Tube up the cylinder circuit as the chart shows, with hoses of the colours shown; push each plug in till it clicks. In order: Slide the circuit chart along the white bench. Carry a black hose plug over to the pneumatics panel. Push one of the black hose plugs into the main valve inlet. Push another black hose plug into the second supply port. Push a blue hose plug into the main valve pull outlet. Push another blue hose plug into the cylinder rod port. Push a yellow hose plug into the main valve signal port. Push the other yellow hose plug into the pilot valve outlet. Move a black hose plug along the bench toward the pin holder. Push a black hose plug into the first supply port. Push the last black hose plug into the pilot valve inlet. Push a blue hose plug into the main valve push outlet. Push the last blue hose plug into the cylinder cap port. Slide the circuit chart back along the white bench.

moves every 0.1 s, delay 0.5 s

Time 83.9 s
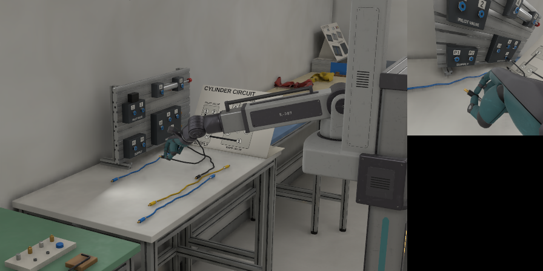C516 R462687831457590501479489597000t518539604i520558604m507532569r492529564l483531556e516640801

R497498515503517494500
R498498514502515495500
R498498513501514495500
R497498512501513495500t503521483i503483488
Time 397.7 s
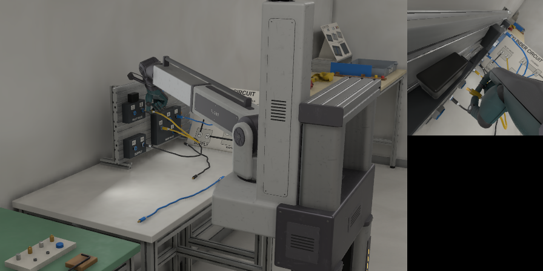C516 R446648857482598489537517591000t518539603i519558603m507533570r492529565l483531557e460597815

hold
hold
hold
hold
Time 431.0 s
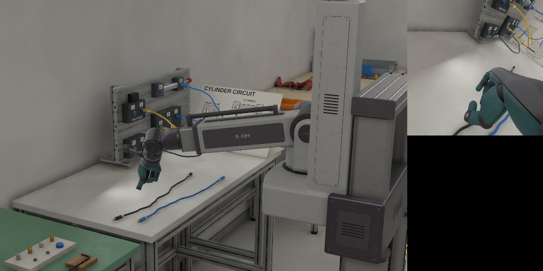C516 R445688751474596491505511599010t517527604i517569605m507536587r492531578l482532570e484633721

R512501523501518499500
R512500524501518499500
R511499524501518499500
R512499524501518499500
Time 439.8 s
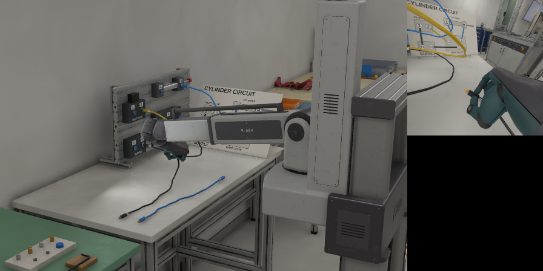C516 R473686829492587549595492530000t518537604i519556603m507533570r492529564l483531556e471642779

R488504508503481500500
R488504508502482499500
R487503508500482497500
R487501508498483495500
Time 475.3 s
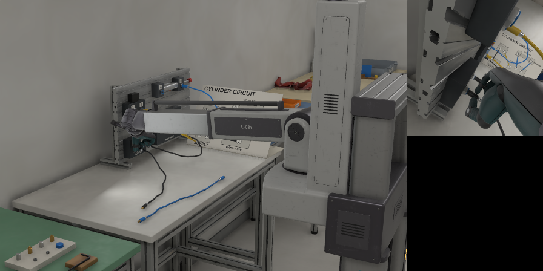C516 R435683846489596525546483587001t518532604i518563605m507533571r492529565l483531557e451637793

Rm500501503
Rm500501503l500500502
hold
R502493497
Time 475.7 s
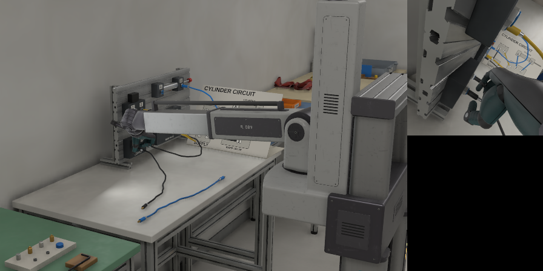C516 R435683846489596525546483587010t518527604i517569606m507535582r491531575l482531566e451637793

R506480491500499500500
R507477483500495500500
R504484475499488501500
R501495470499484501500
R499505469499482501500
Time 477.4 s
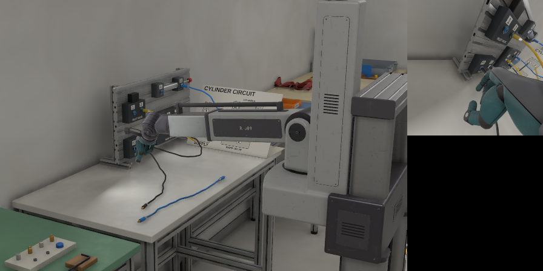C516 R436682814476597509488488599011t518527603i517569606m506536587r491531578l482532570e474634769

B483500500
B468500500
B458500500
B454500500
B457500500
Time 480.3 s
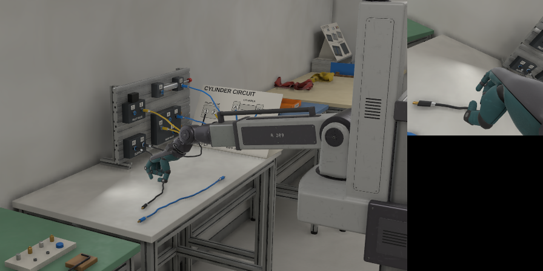C516 R457687763482597483422496562011t518527603i517569606m506536587r491531578l482532570e510636743

R498508487499492499500
R499507490499493500500
R500505494
R500502499
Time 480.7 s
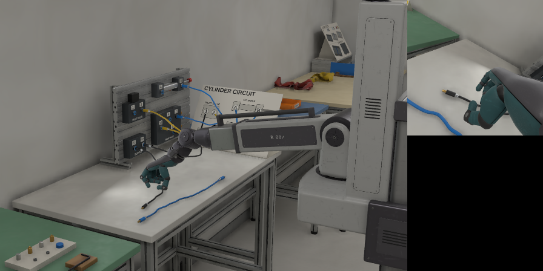C516 R456691751488597478409498542011t518527603i517569606m506536587r491531578l482532570e509639741

hold
hold
hold
hold
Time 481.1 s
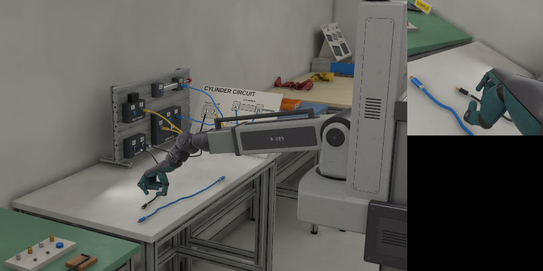C516 R456694745492597476405500530011t518527603i517569606m506536587r491531578l482532570e508641739

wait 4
R490507497
R481514494
R481516494
R486516496
R492515498
R496512500
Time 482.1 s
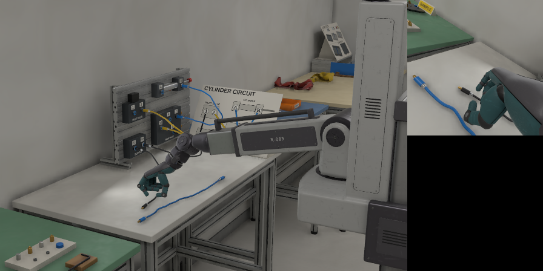C516 R456695744492597475404499529011t518527603i517569606m506536587r491531578l482532570e508642739

R499506501
R500505501500500499500t500500501
hold
hold
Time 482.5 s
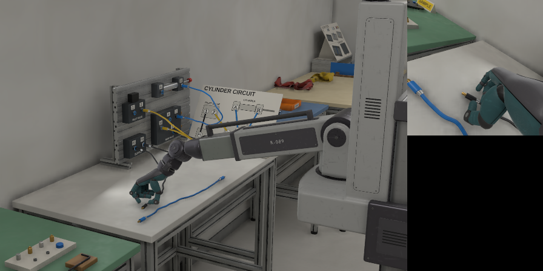C516 R449702742492597475404500529011t518527603i517569606m506536587r491531578l482532570e501647738

Rt500501501i500500501
Rt499505501i500496501
hold
hold
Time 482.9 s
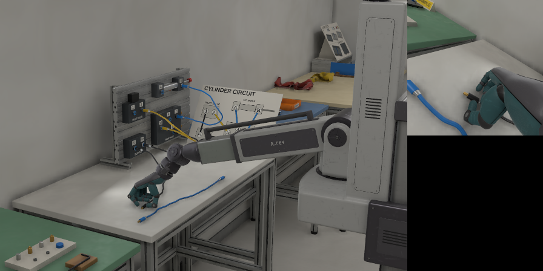C516 R448704742492597475404499529010t518527603i518568604m506536587r491531578l482532570e500649738

Ri501496500
Rt500502501i501496500
Ri501496500
Rt499503501i500496500
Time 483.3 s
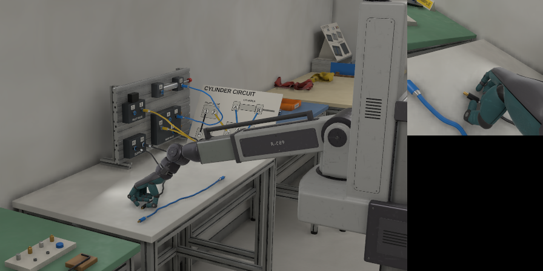C516 R448704742492597476404500529009t518528603i518567604m506536587r491531578l482532570e500649738

Rt499503501i500496500
Rt499504501i500496499
Rt500501500i500498499
Rt500506498i501494496m500499497r500499497l501500498
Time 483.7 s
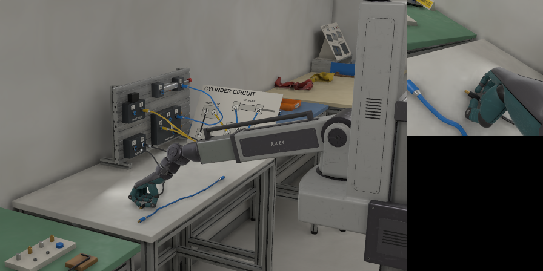C516 R448704742492597475404500529002t518532603i519562604m506536587r491531578l482532570e500649738

Rt501510495i502490493m500498496r500499496l502499496
Rt501511495i503488493m500498496r500499496
Rt501512495i503487492m500498496r500499496l502499496
Rt500511495m500498496r500499496l501499496
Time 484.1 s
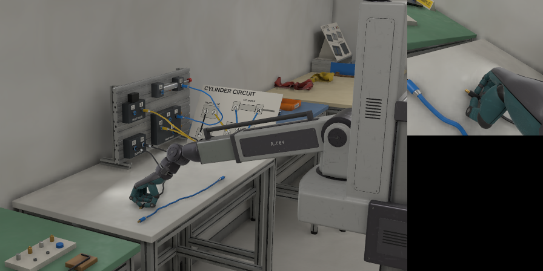C516 R448704742493597475404500529000t518534603i519558604m506536587r491531578l482532570e500650738

Rm500499496r500499496l501499496
Rt500511494m500499496r500499496l501499496
Rm500499496r500499496l501500497
R500502501t500513492i503485490m500499496r500499496
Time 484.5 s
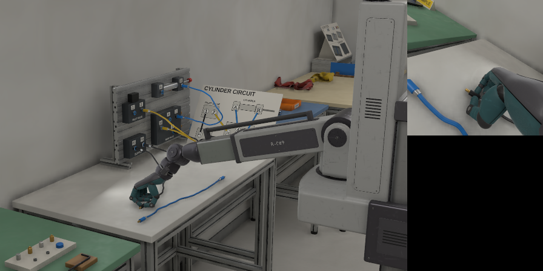C516 R448704742493597475404500529000t519537602i519557603m506535583r491530575l483531567e500650738

R500496501t501516490i504483488m500499496r500499496l500501498
R502489502m500499496r500499496
R510485506499500500500t501515489i503485489m500500496r500500496l500501499
R518485511498500499500t501511492i502490494m500500497r500500496l500501498
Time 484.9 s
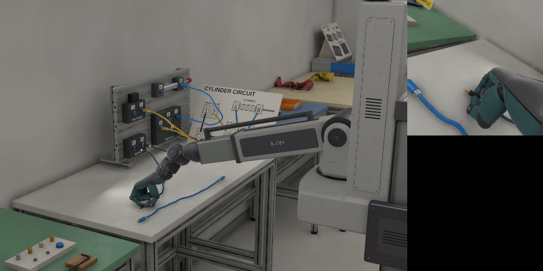C516 R448704742492597475404500529000t519537603i519557603m506533579r492529571l484530562e500650738

R526487515497500498500t500507494i501495497m500500497
R531489518497500498500m500500498
R533491520498500497500t500509493i501493496r500501498
R534494520499500497500t500510492i502490494
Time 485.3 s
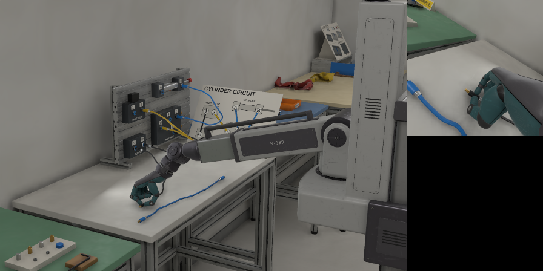C516 R448702742493597475404500529000t518537604i519556602m507532574r492528567l483530558e500648738

R533496519501501496500t501512491i503488493m500501500
R531498518502500496500t501514489i503487491l501500501
R528500516503500496500t501516487i503485490
R526502515503500496500t502517486i504484489
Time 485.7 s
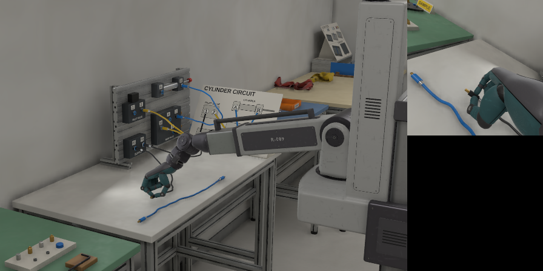C516 R459696748494596472405503530000t518537604i519556603m507532570r492528565l483531556e510642743

R522503513502500496500
R518506510502500497500t501516487i503486490
R510510506t501514488i503487492
R503513503501500499500t500510491i502492495m500499499r500500498l500500499
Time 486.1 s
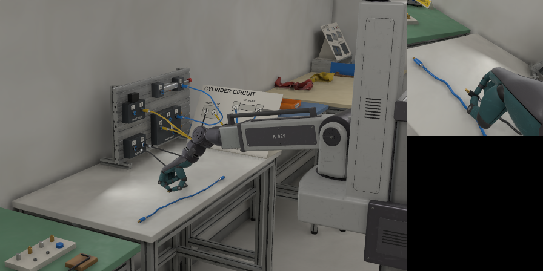C516 R474694756498596473405507530000t518537604i519556603m507533570r492529564l483531556e521639749

R500509501t500507493i501494497l500499500
Rl500500501
hold
hold
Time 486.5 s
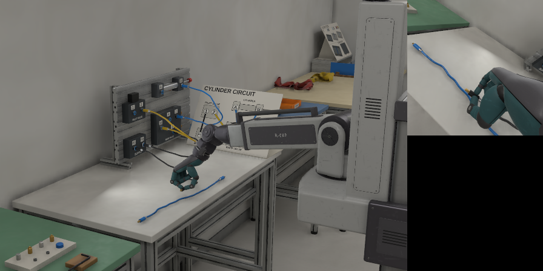C516 R484695761503597476405510531000t519538604i519556603m507533570r492529564l483531556e528639752

hold
hold
hold
hold
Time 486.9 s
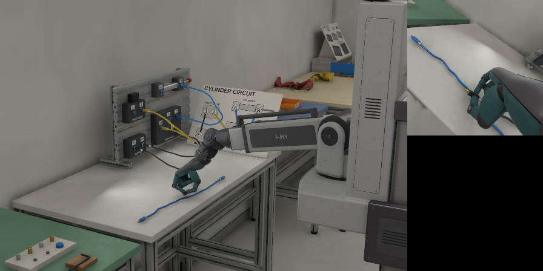C516 R485699762503597477405511531000t518538604i519557604m507532569r492528563l483531555e528641752

R499504502
R498507502
R497507502
R498506501
R499505501
R499503501
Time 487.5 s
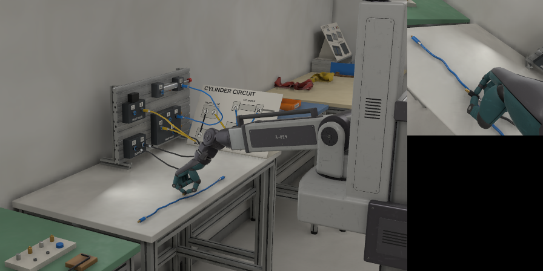C516 R485699762503597477405511531000t518538604i519557603m507532569r492528563l483531556e528641752

Rt500509492i501492496m500501501
Rt501511491i502491495
Rt501512489i502489494
Rt501514488i503487493
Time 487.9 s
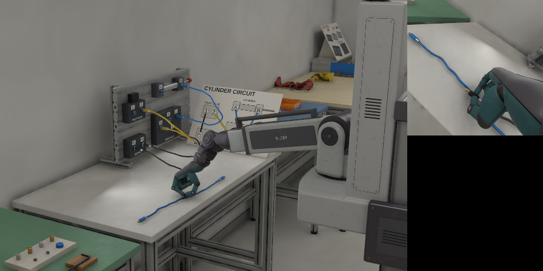C516 R484701762503597477405511531000t518538604i519557603m507532569r492528563l483531556e527644752

Rt501516486i502486491
Rt501514491i501488493r499500500
Rt500505497i501496498r499500500
Rt500499500i501500500r501500500l500500499
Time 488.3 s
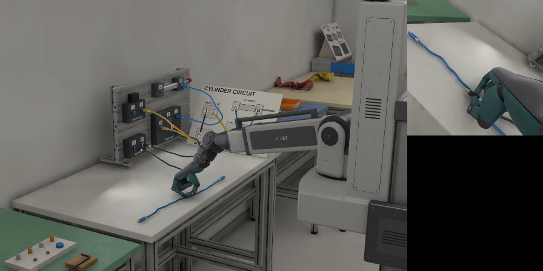C516 R484702762503597477405511531000t518538604i519557603m507532569r492528563l483531556e527644752

Ri500501500r500500499l500500499
Rt500499500l501500500
Rt500498500i500501501l500500501
Rt500496500i500503501
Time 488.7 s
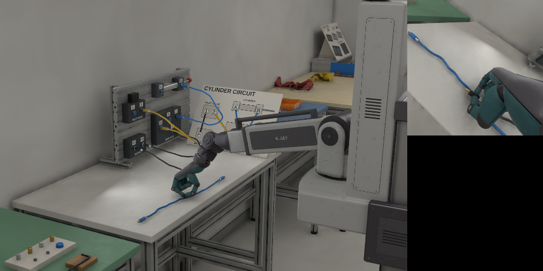C516 R484702762503597477405510531000t518538604i519556603m507533570r492529563l483531556e527644752

Rt500496501i501503501
Rt500497500i501503501
Rt500500499m500500504r500500503l500500502
Rt499501499i499501500m500501510r500501506l500500508
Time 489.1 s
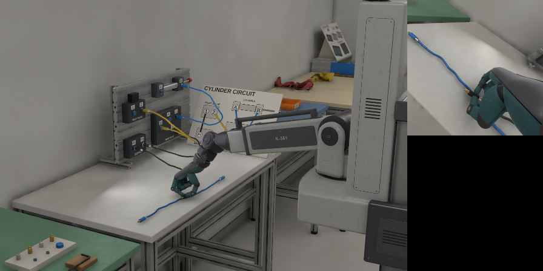C516 R484702762503597477405510531000t519537604i520558603m507533570r492528563l483531555e527644752

Rm500501511l500500510
R500501500i498500500m500502510r499502509l501500508
Rm499503508l500501506
R499501501r499502507l500502506
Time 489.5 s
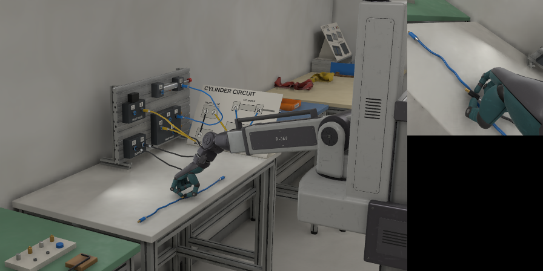C516 R484702762503597477405511531000t519532604i521561604m507533570r492528563l482531556e527644752

Rr500501503l500501503
Rr500501502l500501502
Rr500500501l501500502
Rm500500501
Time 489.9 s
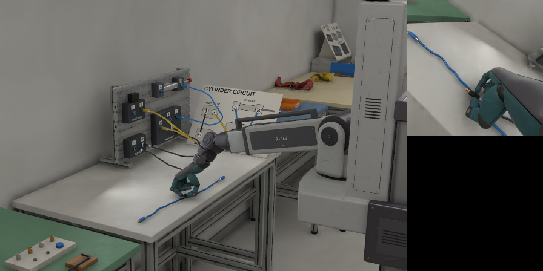C516 R484702762503597477405511531000t518533603i519562604m507534581r492530571l482531565e527645752

hold
hold
Rt500503500i500497499
R500501500t500505500i500495499
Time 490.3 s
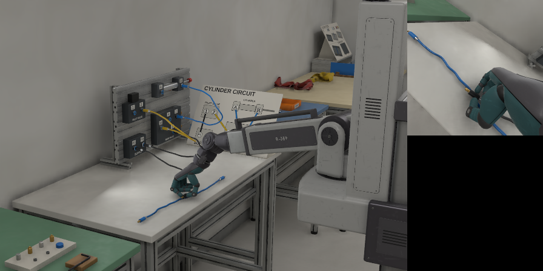C516 R484702762503597477405511531000t518533603i519562604m506536586r491531577l482532570e527645752

hold
Rt500501500i500499500
Rt501504497i501495497m500500498r500499497l501500498
Rt501510494i502489493m501498496r500499496l501499497
Rt502514491i503486490m501498496r500499496l502499496
Rm500498496r500499496l502499496
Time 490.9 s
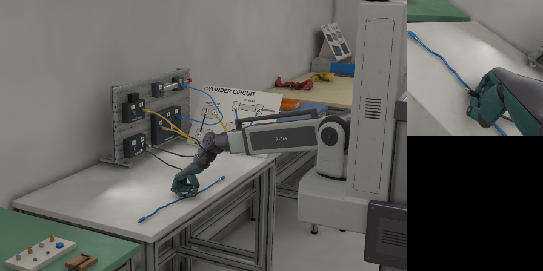C516 R484703762503597477405511531000t518536604i519559604m506536587r491531578l482532571e527645752

Rt502515491i503486490m500498496r500499496l502500496
Rt502515492i503486491m500498496r500499496l501499496
Rm500499496r500499496l501499496
Rm500499496r500499496l501499496
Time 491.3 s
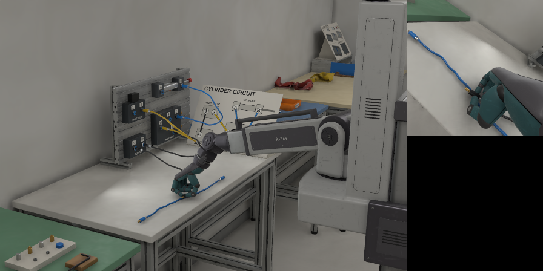C516 R484703762503597477405511531000t518537603i519558603m506535584r492531576l482531568e527645752

Rm500499496r500499496l501500497
Rm500499496r500499496
Rm500499496r500499496l500501499
R500499501499500500500t502516490i504484489m500500497r500500496l500501499
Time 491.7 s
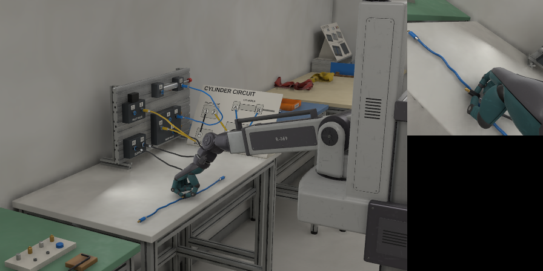C516 R484703762503597477405511531000t518538603i519558603m507532579r492530572l483530563e527645752

R500496501497501501500
R499492501494502502500m500501498r500500497l500501499
R499490501492503503500
R500487503491505503500
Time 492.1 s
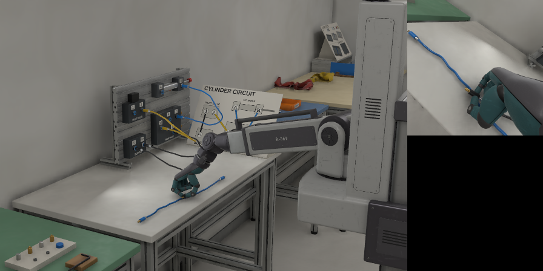C516 R484703762503597477405511531000t518538603i519558604m507531575r492528568l484530559e527645752

R502484505491508503500m500501498r500501498
R503483510494510503500
R503484513499511502500
R503486514501512500500
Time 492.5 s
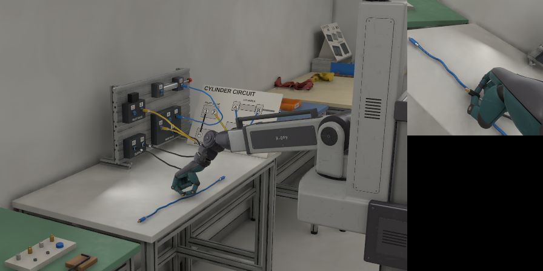C516 R484700762501596471406511532000t518538603i519558604m507532572r492528565l483531557e528644754

R503488514502511500500
R502492510502508500500
R500497505
hold
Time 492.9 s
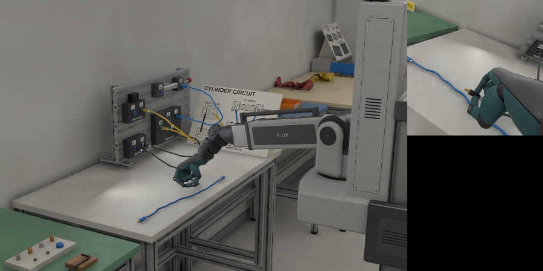C516 R485693765492592462410510543000t518538603i519558604m507533570r492529564l483531557e531640757

hold
hold
hold
hold
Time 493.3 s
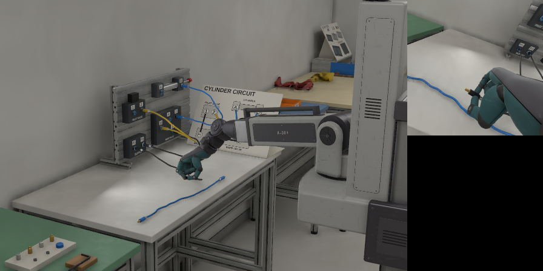C516 R486688770487593466417509555000t517538603i519558604m507533570r492529564l483531557e534636756

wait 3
B506500500
B517500500
B530499500
B542498500
B550499500
R500500501 B554499500
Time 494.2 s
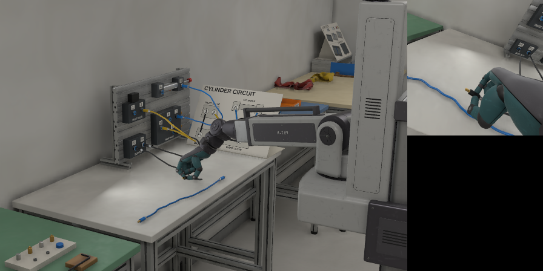C516 R485688770487593466417509555000t517538603i519558604m507533570r492529564l483531557e533636756

B555498500
B552498500
B544499500
B534499500
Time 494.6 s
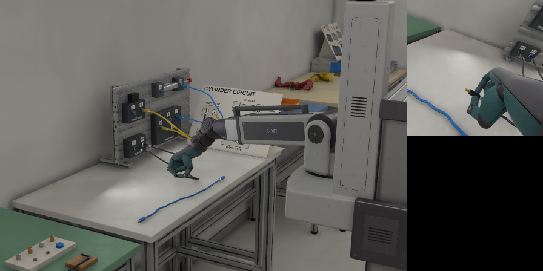C516 R475688776487593466417509555000t518538603i519558604m507533570r492529564l483531557e522636763

B521500500
hold
hold
hold
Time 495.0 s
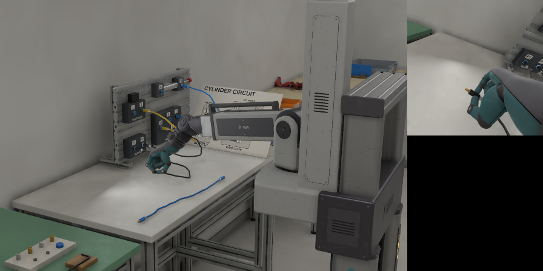C516 R454689787487593466417509555000t518538603i519558604m507533570r492529564l483531557e502636774

hold
hold
hold
hold
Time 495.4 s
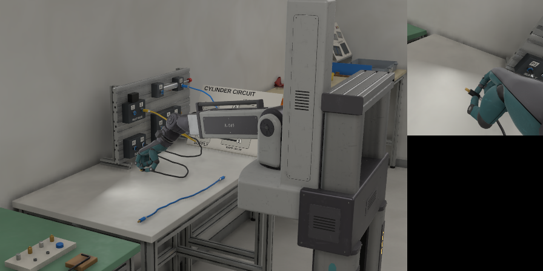C516 R445689792487593466417509555000t518538603i519558604m507533570r492529564l483531557e493636778

hold
hold
hold
hold
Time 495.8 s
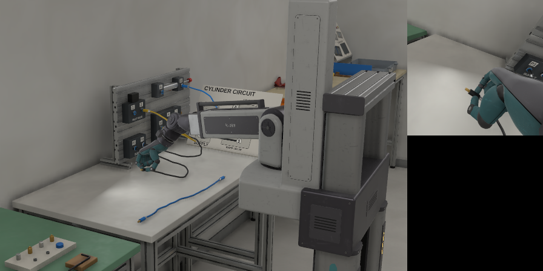C516 R445688792487593466417509555000t518538603i519558604m507533570r492529564l483531557e493636779

R500500501500501500500
R501501506499504501500
R502502512497508503500
R504500516496512504500
R504497518497515504500
R505494520499517504500
R505491521500517503500
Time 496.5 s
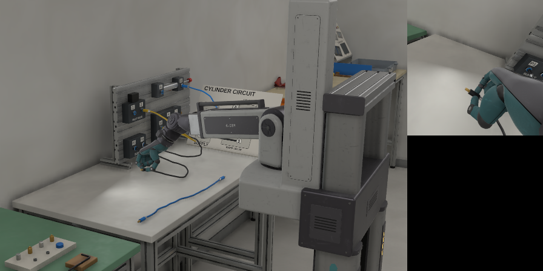C516 R446688792487593466418509556000t518538603i519558604m507533570r492529564l483531557e494636778

R504487521500517501500
R504484522501518500500
R504482521502518499500
R504479521503517498500
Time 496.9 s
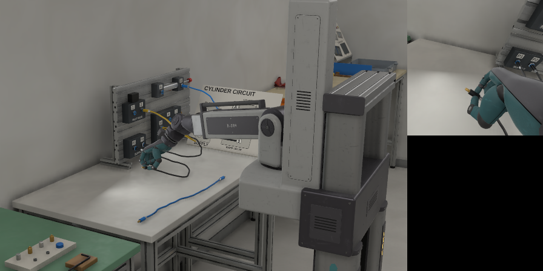C516 R447688798476590465428508569000t518538603i519558604m507533570r492529564l483531557e497637781

R503477520504517496500
R503476520504517495500
R502475520503517494500
R502475520502517494500
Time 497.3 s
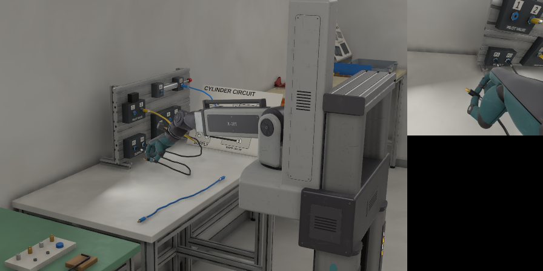C516 R449683808465590473449506586000t518538603i519558604m507533570r492529564l483531557e499633781

R502474520502516493500
R502474519502516492500
R502476518502515492500
R501478517501514492500
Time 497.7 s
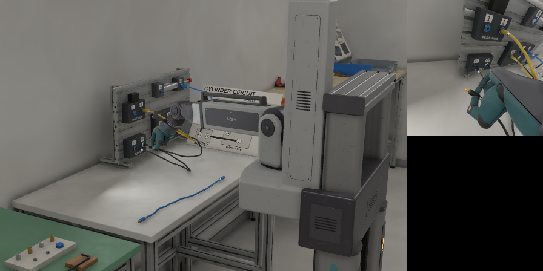C516 R451673817464592486473504596000t518538603i519558604m507533570r492529564l483531557e496624780

R501481516500513493500
R501482515500511494500
R501485513500509495500
R501487511500508495500
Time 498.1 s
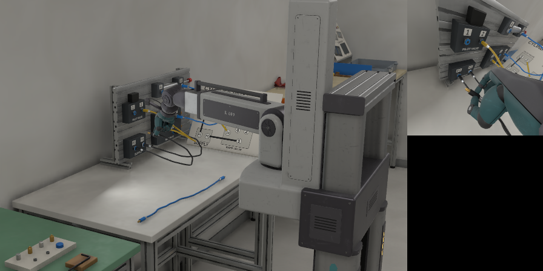C516 R452661826471596497498503600000t518538603i519558604m507533570r492529564l483531557e488614782

R500490510500507496500
R500492508500506497500
R500495504
R500498502500501499500
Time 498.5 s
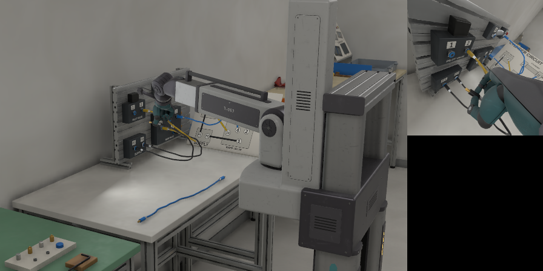C516 R454652833480598502518501598000t518538603i519558604m507533570r492529564l483531557e480606787

Rt503517489
hold
hold
R499500500
